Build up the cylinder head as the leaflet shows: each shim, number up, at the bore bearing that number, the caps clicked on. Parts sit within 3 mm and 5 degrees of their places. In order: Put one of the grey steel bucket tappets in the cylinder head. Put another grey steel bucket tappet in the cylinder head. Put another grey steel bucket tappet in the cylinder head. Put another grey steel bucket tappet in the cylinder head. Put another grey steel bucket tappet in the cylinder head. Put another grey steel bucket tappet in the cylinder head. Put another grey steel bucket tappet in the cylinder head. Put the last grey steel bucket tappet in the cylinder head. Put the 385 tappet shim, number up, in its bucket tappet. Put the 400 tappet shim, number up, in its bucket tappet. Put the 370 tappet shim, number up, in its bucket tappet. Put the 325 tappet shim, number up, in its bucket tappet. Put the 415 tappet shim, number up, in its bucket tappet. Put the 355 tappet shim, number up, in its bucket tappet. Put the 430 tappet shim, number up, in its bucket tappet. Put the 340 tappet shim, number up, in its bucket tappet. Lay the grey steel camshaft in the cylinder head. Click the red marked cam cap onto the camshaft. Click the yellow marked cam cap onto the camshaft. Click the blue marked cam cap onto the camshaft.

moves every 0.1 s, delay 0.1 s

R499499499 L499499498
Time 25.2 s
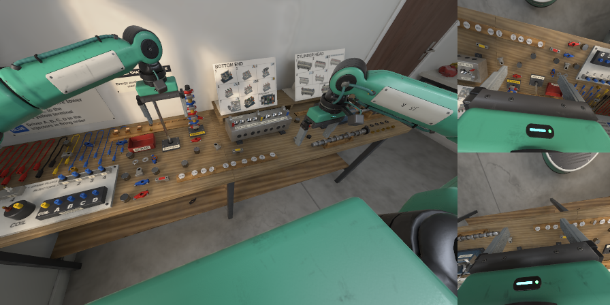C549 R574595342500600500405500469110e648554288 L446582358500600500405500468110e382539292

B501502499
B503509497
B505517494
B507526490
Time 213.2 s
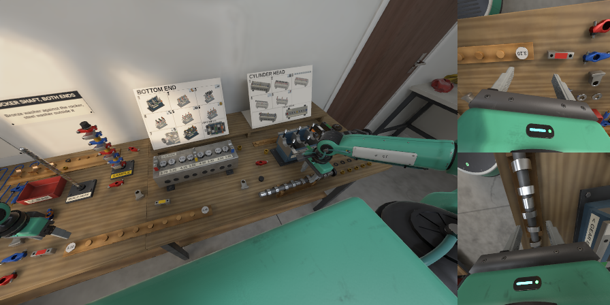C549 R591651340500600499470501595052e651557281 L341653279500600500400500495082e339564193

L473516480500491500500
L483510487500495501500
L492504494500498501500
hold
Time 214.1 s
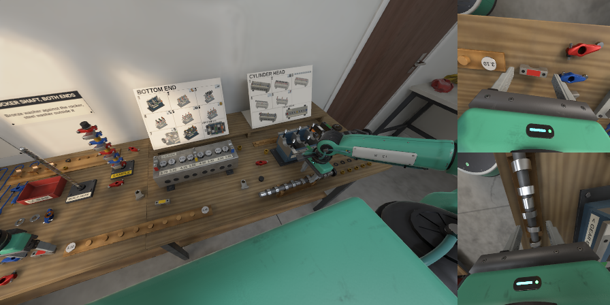C549 R591651340500600499470501595052e651557281 L328662270500600500402500482082e340563190

L502499500
hold
hold
hold
R500506496500501500500
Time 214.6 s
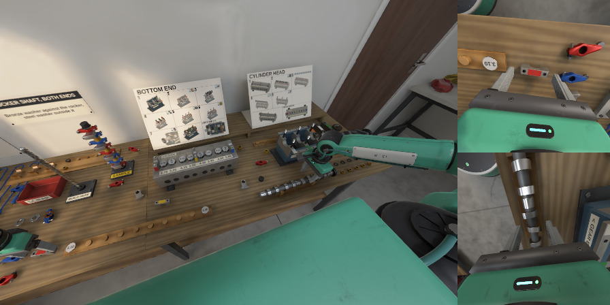C549 R591651340500600499470501595052e651557281 L328661271500600500402500482082e340563190

R500513494500502500500
R500518495
R501521498
R500520499
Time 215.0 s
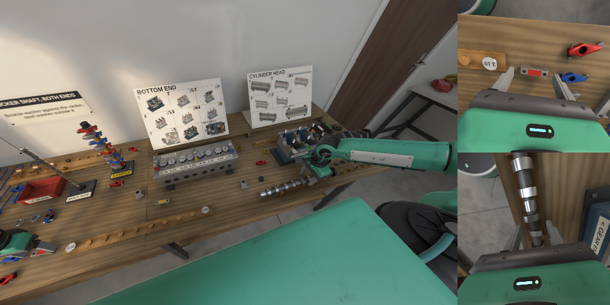C549 R591656339500600499471501596052e651558283 L328661271500600500402500482082e340563190

R500516499
R501509499
hold
R500499499
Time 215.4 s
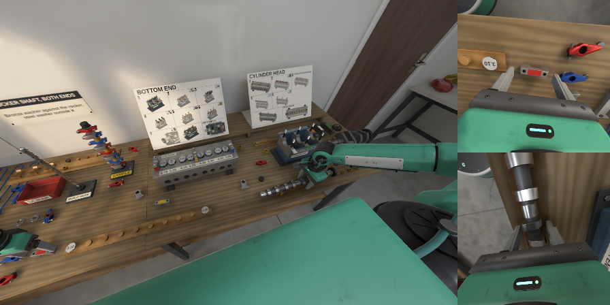C549 R591664339500600499471501596052e649559286 L328661271500600500402500482082e340563190

hold
hold
R500499499500500500460
R501499499500500500460
R501499499501500500460
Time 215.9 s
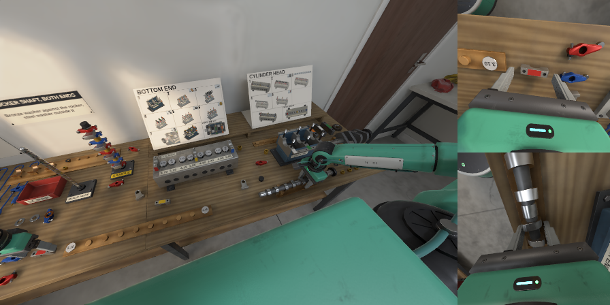C549 R590664339500600499471501596031e649559286 L328661271500600500402500482082e340563190

R501500499500500500478
hold
R500499498499500503500
R500498498498500507500
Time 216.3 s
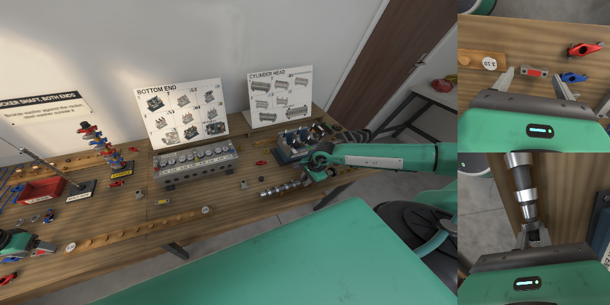C549 R591663339500600499471501596022e650559286 L328662271500600500402500482082e340563190

R500497498497500509500
R500495498498500508500
R500495499499500505500
hold
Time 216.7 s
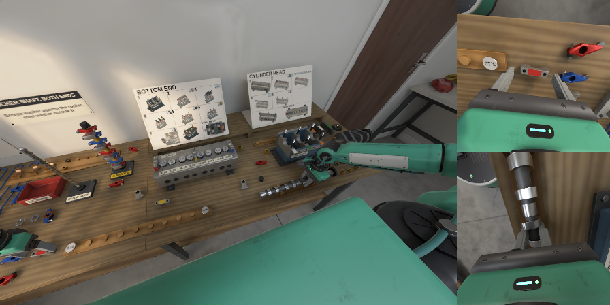C549 R590663338488599496472501596022e650558283 L328661270500600500402500482082e340563189

hold
R500487499
R499476499
R495461500
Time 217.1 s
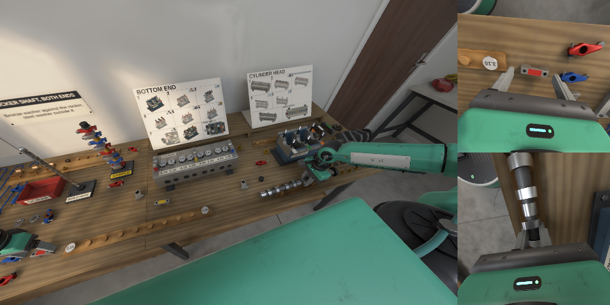C549 R590661338489599496472501596022e650558282 L328661270500600499402500482082e340563189

R491447499500503502500
R484453499500510502500
R478468498500515502500
R473478498500516502500
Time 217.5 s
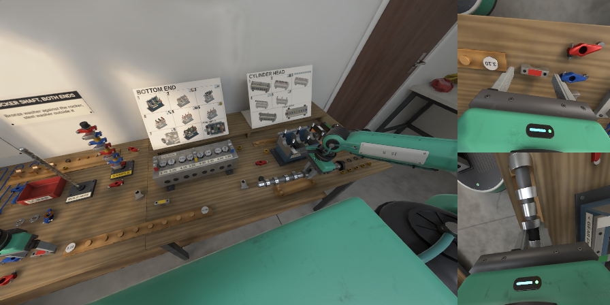C549 R586645338489599497482501598022e652556277 L328661271500600500402500482082e340563190

R472479498500516503500
R471479497500517503500
R472478496501517503500
R472478496501516503500
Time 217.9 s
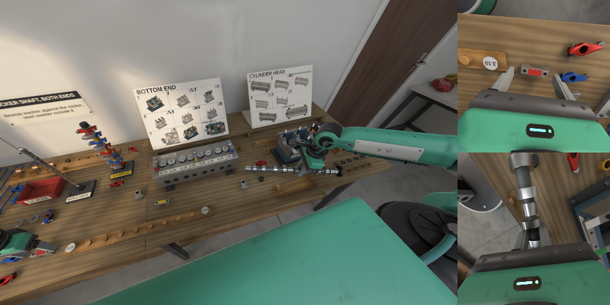C549 R574638337489599501511500599022e651557281 L328661270500600499402500482082e340563189

R472479496500516503500
R472480497500516502500
R471480497500516502500
R471480497501516503500
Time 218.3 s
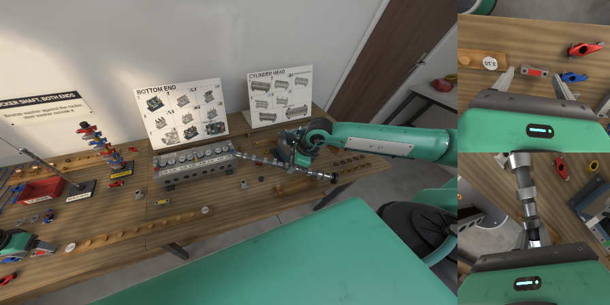C549 R562632337489599504538500593022e648558289 L328661270500600500402500482082e340563189

R472481497501516503500e489500522
R472483498501516502500e486499525
R472483500501516502500e484499526
R472485500501516502500
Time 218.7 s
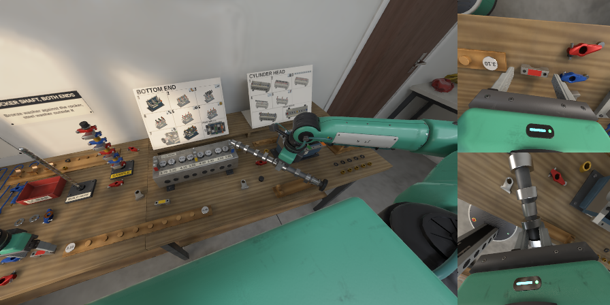C549 R550626336491599507561500579022e643559300 L328661270500600500402500482082e340563189

R472485500502516502500
R472486501502516502500
R471487501502515502500
R471488502501515502500
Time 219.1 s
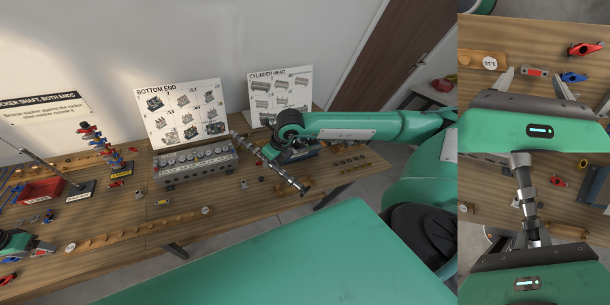C549 R538623337493599510581500559022e634560312 L328661270500600500402500482082e340563189

R471489503501516502500
R472490504502517502500e471500527 Le500501503
R472491503502516501500e470498525
R472491504502515501500e467500524
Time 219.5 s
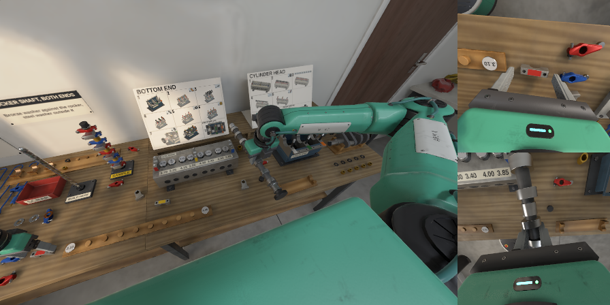C549 R525621339495599512594500534022e622561325 L328661270500600499402500482082e340563189

R471492505502515501500e467501523 Le500501502
R471493506502516502500e465502520
R472494506502516501500e466501519 Le500498503
R473496506502516501500e464502517
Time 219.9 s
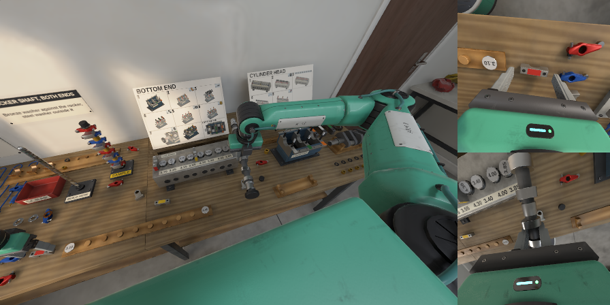C549 R512619342498599513600500508022e608560335 L328660270500600500402500482082e340562189

R471495507502516501500e465500516 Le499498504
R472496506502516501500e465503513
R472494507502516501500e465501512 Le500498503
R473497506501516500500e464502511
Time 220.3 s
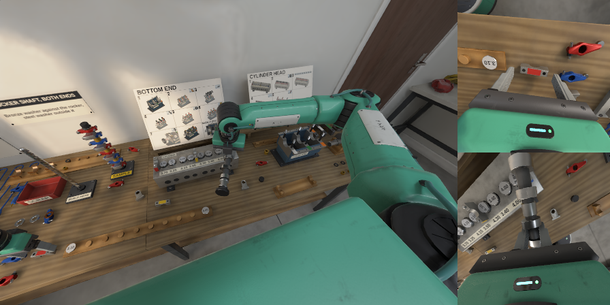C549 R499622346502599514598501481022e593564342 L329662270500600500402500482082e340562189

R472495506502516500500e464501510
R472494507503516500500e464498509
R473495506502516500500e465499507
R472494507501517500500e465502505
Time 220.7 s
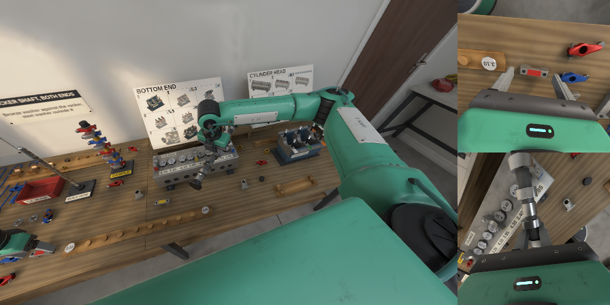C549 R487621350505599513589501455022e579564347 L329661270500600500402500482082e341562189

R472495506501517500500e464501504
R473496506502516500500e465501503
R473495506502516500500e465499502
R472494507501516500500e464498501
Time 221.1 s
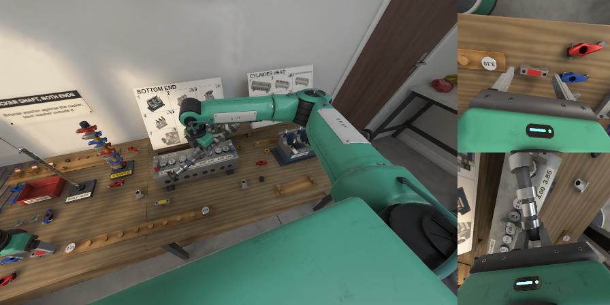C549 R474623353508599511573501432022e565567348 L329662270500600500402500482082e341562189

R473495506501516500500e464501499
R473495507502517499500e463499498
R473495506501516499500e463498497
R474495506501515500500e464501496
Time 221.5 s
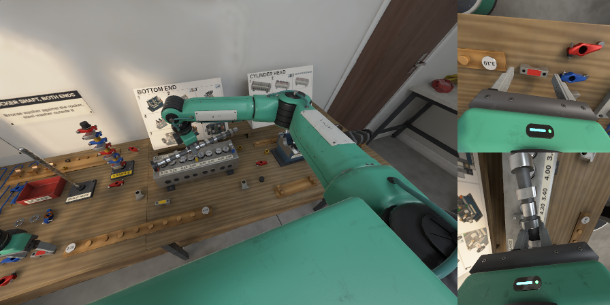C549 R461624357511599508551501414022e550568348 L329662270500600500402500482082e341562189

R476494505501515500500e466500495
R482494503501511499500e472499495
R489493502501506499500e479498496
R496493500501503499500e487496498
